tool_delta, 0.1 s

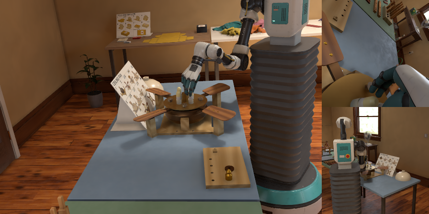R 96 590 1603, -22 97 9, -46 -3 -89, 31, tips 15 24 125, 24 70 125, 6 70 125, -10 40 62, -22 39 56. Base. Camera 1524, -4 38 92, 100 9 0

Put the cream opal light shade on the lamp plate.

R486500459500500501499t500499500i500500500m500500500r500500503l500500501
